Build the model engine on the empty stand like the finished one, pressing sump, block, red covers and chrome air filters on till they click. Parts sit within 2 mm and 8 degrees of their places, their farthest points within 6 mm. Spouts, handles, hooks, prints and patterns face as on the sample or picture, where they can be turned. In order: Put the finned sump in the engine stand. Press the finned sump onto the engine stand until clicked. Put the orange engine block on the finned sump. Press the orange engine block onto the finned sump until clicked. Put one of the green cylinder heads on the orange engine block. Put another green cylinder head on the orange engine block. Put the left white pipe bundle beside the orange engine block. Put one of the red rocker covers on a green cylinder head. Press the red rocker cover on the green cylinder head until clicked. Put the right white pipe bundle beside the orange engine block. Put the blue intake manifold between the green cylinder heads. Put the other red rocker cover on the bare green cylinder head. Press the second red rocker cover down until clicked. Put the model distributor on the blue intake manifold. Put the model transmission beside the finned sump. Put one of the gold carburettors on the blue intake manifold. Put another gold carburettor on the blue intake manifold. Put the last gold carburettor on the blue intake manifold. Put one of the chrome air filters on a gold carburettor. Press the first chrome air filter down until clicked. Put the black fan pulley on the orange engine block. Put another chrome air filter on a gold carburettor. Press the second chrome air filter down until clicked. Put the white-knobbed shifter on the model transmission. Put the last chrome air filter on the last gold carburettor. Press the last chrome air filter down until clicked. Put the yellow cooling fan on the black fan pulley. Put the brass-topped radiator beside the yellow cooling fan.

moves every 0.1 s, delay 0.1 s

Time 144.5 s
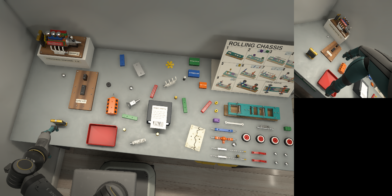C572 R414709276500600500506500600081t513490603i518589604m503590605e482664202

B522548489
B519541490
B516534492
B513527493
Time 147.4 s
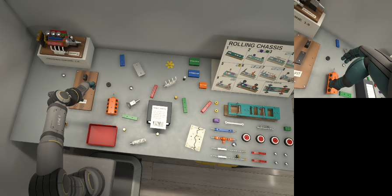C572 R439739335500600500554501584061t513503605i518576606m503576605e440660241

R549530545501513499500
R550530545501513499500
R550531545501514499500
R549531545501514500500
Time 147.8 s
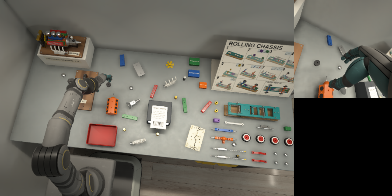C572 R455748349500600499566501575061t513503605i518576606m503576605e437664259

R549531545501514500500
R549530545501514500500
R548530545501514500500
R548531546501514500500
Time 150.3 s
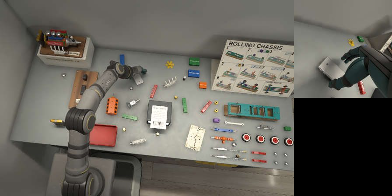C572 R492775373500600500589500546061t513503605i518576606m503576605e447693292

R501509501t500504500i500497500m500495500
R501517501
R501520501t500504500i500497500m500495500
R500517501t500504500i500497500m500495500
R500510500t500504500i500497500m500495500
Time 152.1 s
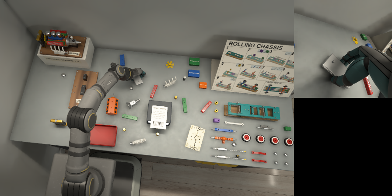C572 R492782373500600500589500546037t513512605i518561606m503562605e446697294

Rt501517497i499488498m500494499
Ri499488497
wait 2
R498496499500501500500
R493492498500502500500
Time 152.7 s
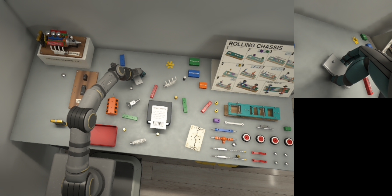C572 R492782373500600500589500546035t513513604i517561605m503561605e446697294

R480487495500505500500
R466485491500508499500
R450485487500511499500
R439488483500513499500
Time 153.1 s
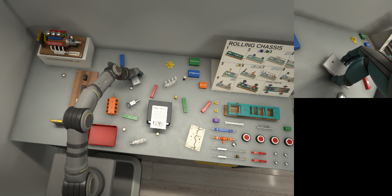C572 R487779372500600500591500542035t513513604i517561605m503561605e443694293

R432489482500515500500
R430490481500516500500
R429490481500516500500
R429491481500516499500
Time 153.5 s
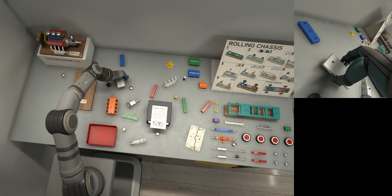C572 R466776366501600501596499527035t513513604i517561605m503561605e430690289

R429491481500516499500
R429491481500515500500
R429491481500515500500
R432493481500515500500
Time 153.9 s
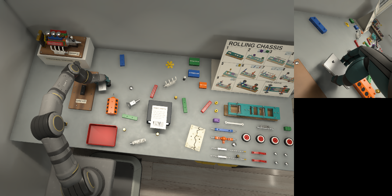C572 R443773360502600501600498510035t513513604i517561605m503561605e419689285

R441498484500513500500
R454503487500511500500
R471506492
R484508496
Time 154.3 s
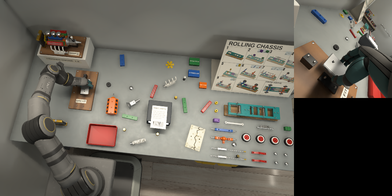C572 R423771355502600501600498495035t513513604i517561605m503561605e411692284

hold
hold
hold
hold
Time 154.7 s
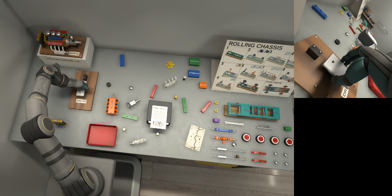C572 R419774354502600501600498492035t513513604i517561605m503561605e410694284

hold
hold
R502499500
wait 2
R503500500500500502500
R503500501500500503500
R503501501500500503500
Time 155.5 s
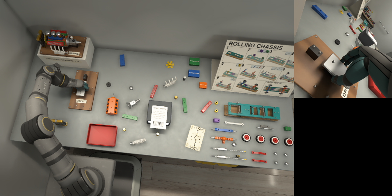C572 R419774354502600501600498492035t513513604i517561605m503561605e410693284

R502502501
R501503500
hold
R501503500
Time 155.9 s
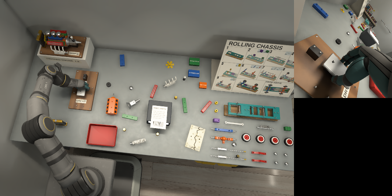C572 R420774354499600501600501492035t513513604i517561605m503561605e411693284

R501503500
R501504500
R501504500
hold
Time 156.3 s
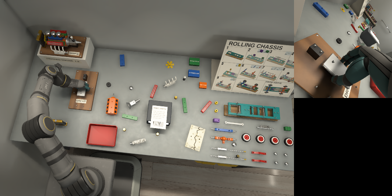C572 R420775354499600501600501492035t513513604i517561605m503561605e410694284

hold
hold
hold
Rt500509499i500495499m500497499
R501499500t500501500i500500501m500499500
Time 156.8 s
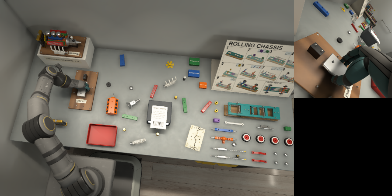C572 R420776354499600501600501492035t513513605i517561605m503561605e410694285

Rt500499500i500501500m500501500
Rt500499500i500502500m500502500
Rt500498500m500503500
Rt500498500i500503500m500503500
Rt500493500i500509500m500509500
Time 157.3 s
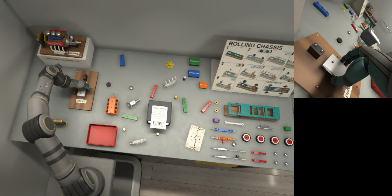C572 R420776354499600501600501492040t513511605i517563606m503563605e410694285

Rt500495500
Rt500497500
hold
Rt500501500
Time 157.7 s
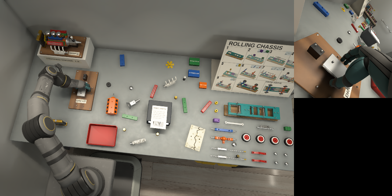C572 R420776354499600501600501492053t513506605i517571606m503571605e410694285

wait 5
R501497500
R501492500
R501487500
R501484500
R501486500
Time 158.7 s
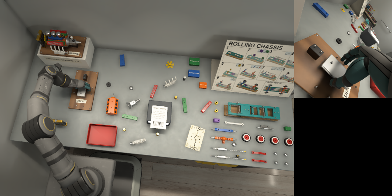C572 R420774354499600501600501492053t513506605i517572606m503572605e411693284

hold
hold
hold
hold
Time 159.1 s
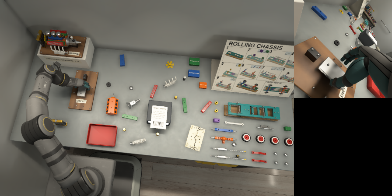C572 R420771354499600501600501492053t513506605i517572606m503572605e411692283

Rt500502500i500498500m501497500
Rt500504500i500496500m501495500
Rt500504500
R500500500t500504500i500496500m500495500
Rt500504500i500495500m500495500
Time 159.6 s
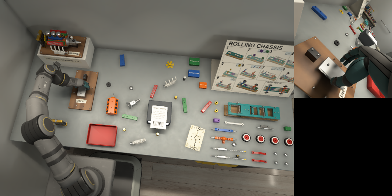C572 R420771354499600501600501492046t513510605i517568606m504567605e411692283

R500500499t500504500i500495500m500495500
R501500499499500500500t500504500i500495500m500495500
Rt500504500i500494500m500495500
R501500500t500504500i500494500m500495500
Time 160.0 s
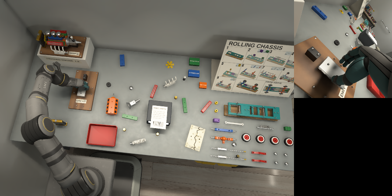C572 R419771354499600501600501492035t513514605i517563606m504561605e411692283

Rt500505500i500494500m500495500
Rt500505500i500494500m500495500
Rt500505500i500494500m500495500
R501500499t500505500i500494500m500495500
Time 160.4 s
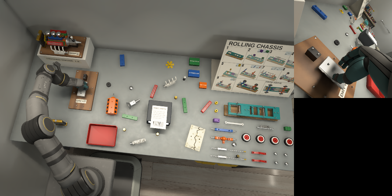C572 R419771354499600500600501492024t513519605i517555606m504555605e411692284

Rt500505500i500494500m500495500
R500500499t500505500i500494500m500495500
R500500500500500499500t500506500i500493500m500495500
Rt500506500i500493500m500494500
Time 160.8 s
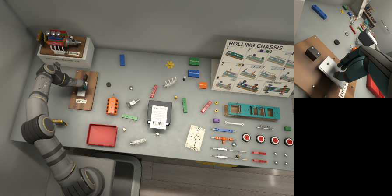C572 R419771354499600500600501492012t513525605i517548606m504550606e411692284

R501501500t499506500m500494500
R501504500t499506499i500496499m500495499
R501507499t500506499
R501510500t500506500m500498500
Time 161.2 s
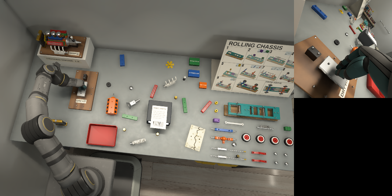C572 R419772354500600500600500492000t512531605i517542605m504543605e410693284

R501511500
R501512500t500502499i500498499
R501516500t501506498i500495499m500498499
R501518499t501510496i499492497m500496498
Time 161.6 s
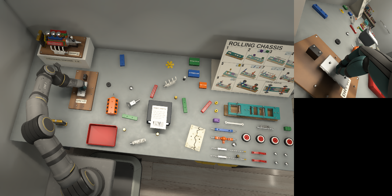C572 R419773354500600501600500492000t512534605i518543606m504542606e410693284

R501518500t502515494i499490496m500495497
Rm500496498
hold
R503517499t502513495
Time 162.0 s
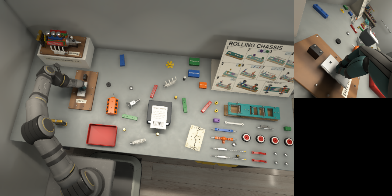C572 R419774354500600502600501492000t512536604i518541605m503540604e410694284

R503515499
R503510499
R503505499
R503497499
R503490499
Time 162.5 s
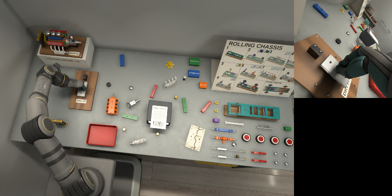C572 R419774354499600501600501492000t512536604i518541605m503540604e410694284

R503486500
R501485500
R501490500
hold
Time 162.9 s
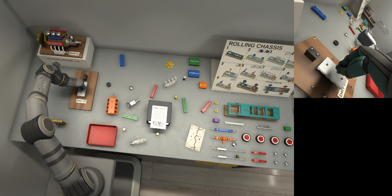C572 R419770354500600500600500492000t512536604i518541605m503540605e411692283

hold
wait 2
R506499497t502507498i499496499m500501500
R513498493t501488503i500514503m499519503
R527497485t500464502i500537502m500538502
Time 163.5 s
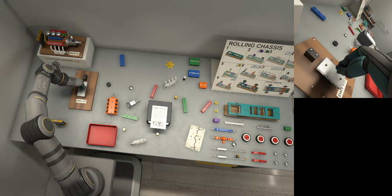C572 R420769353500600500600500492000t512536604i518541605m503541605e411691283

R540497477t500457500i501538501m500540500
R551498471500499500500t501467498i499532497m501527498
R558498467m501513498
R560499465e524470480
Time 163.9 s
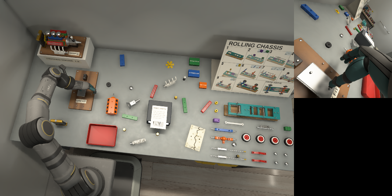C572 R430769348500600500600500492068t512499606i519579607m503580606e414684279

R561499464
R557501466499499500500t500499500
R551503470
R539505478
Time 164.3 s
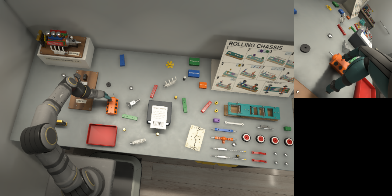C572 R447768338500600500600500493077t513493604i518582606m504585606e422675272

R526505486
R514504493
R506502497
hold
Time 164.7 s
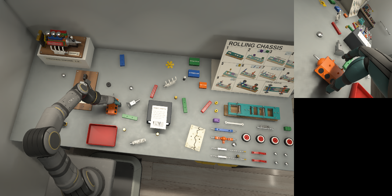C572 R459770331500600500600500494078t513493604i518582606m504585606e425672270

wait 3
Ri500503499
R500500501
hold
hold
R500500500
hold
hold
R501513500t500505500i500500499m500496500
